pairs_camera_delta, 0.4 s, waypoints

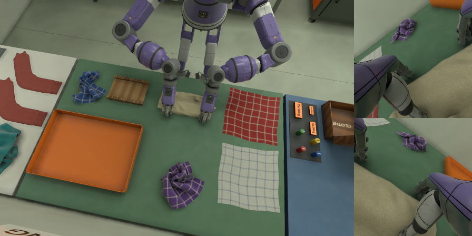R -29 -65 1054, 2 37 93, -19 91 -37, 84, tips 15 -3 124, 21 96 126, 4 96 125, -12 97 122. L 134 -35 1044, -5 37 93, 18 -91 37, 83, tips 15 2 124, 20 -95 127, 4 -96 125, -13 -97 121. Base. Camera 971, 2 -38 -93

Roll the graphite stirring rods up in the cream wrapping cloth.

R: position x=+0 y=+1 z=+2 grip=+1 thumb thumb_x=+0 thumb_y=+0 thumb_z=+0 index index_x=+0 index_y=+0 index_z=+0 middle middle_x=+0 middle_y=+0 middle_z=+0 ring ring_x=+0 ring_y=+0 ring_z=+0 | L: position x=+0 y=+0 z=+1 grip=-10 thumb thumb_x=+0 thumb_y=-12 thumb_z=+1 index index_x=+0 index_y=-2 index_z=+0 middle middle_x=+0 middle_y=+4 middle_z=+0 ring ring_x=+0 ring_y=+0 ring_z=+0 | base forward=+0 left=+0 turn_left=+0.0
